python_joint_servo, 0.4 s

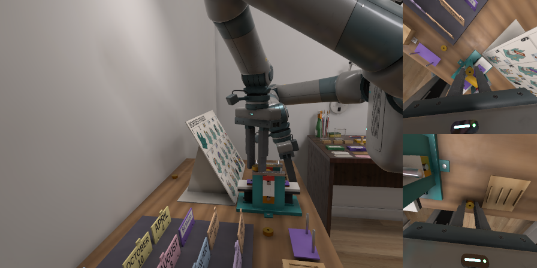R joints 85 32 -102 137 -89 82 -86, 328 -124 17, -25 -4 -97, 17 -99 0, 25. L joints 125 21 -122 132 -75 57 157, 420 80 139, 0 0 -100, 87 -49 0, 30. Torso joints 662. Camera 281 793 363, 39 -90 -17, -92 -39 -3
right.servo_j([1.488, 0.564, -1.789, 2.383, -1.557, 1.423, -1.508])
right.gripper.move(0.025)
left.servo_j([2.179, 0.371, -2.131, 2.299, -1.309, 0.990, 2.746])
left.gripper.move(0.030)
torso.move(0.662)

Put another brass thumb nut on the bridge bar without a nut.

right.servo_j([1.487, 0.564, -1.789, 2.382, -1.557, 1.423, -1.509])
right.gripper.move(0.000)
left.servo_j([2.101, 0.408, -2.045, 2.293, -1.338, 1.082, 1.903])
left.gripper.move(0.000)
